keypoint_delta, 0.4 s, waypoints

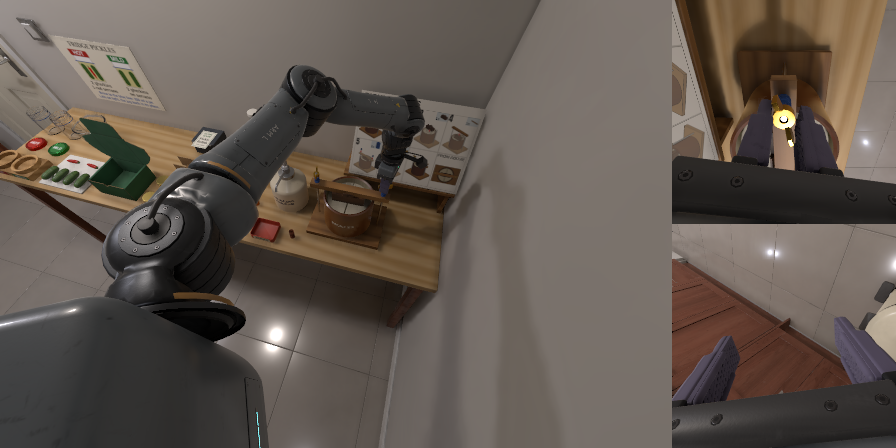R -144 953 -278, -64 77 -7, 76 64 11, 94. L 167 700 602, 1 100 0, -45 1 -89, 25. Base. Head 75 57. Camera 1742, 0 84 54, 100 0 0

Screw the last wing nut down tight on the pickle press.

R500500500 L500501501553499466443500530 B500500500 E499500
